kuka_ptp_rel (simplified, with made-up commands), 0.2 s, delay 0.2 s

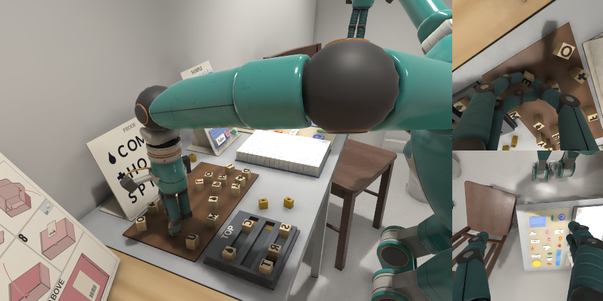R joints 154 90 -77 127 134 -104 -14, 328 -216 1043, 0 0 -100, 0 100 0, 126, tips 0 -75 146, 12 74 147, -12 74 147. L joints 135 95 -118 87 -72 73 -18, 527 470 811, 0 1 -100, 85 -52 0, 0, tips 0 14 146, 12 -15 147, -12 9 131. Torso joints 329. Base. Camera 195 842 1223, 43 -77 -47, -88 -47 -4

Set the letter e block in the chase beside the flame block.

L: PTP_REL {A1 1.24, A2 0.47, A3 0.99, A4 -0.21, A5 -0.09, A6 2.32, A7 -0.02}
